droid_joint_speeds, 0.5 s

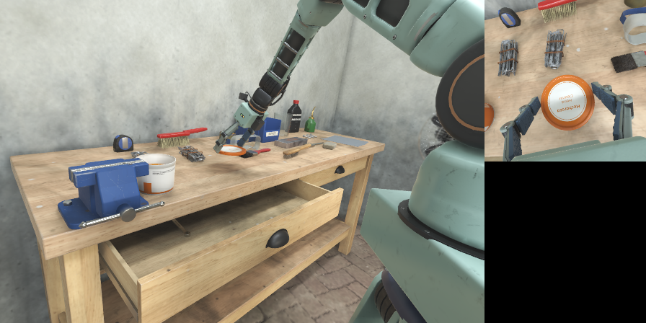R joints 69 53 -4 77 47 29 -71, 339 -665 967, 44 -34 -83, -61 -79 0, 117. Torso joints 432. Camera 299 264 1195, -1 -96 -29, -100 -1 9

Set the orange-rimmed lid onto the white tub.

[-0.15, -0.29, 0.10, 0.20, -0.11, 0.20, -0.18, 0.19, -0.001]
